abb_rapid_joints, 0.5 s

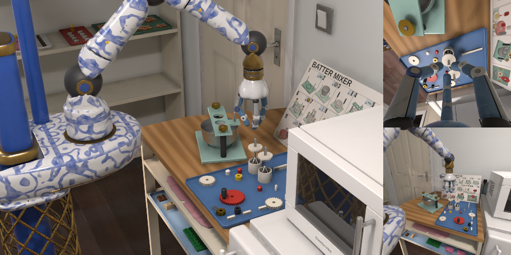R joints 10 35 -19 92 12 54 16, 516 -206 968, -1 -1 -100, 65 -76 0, 19, tips 0 -18 147, 15 9 147, -15 9 146. Torso joints 565. Base. Camera -266 -1564 1753, 35 82 -45, 91 -41 -4
MoveAbsJ [10.3,35.5,-19.0,92.4,12.5,54.3,15.8], vmax, fine, tool0;
g_MoveTo 19.3;
Set_thumb [0.0,-17.6,146.8];
Set_index [15.3,8.7,146.6];
Set_middle [-15.4,8.8,146.3];
Set_torso [564.6];
Set_base [0.0,0.0,0.0];

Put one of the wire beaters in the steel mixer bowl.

MoveAbsJ [13.1,37.2,-17.8,91.5,12.6,53.1,10.2], vmax, fine, tool0;
g_MoveTo 19.7;
Set_thumb [0.0,-17.9,146.9];
Set_index [15.5,8.6,147.0];
Set_middle [-15.6,8.5,147.0];
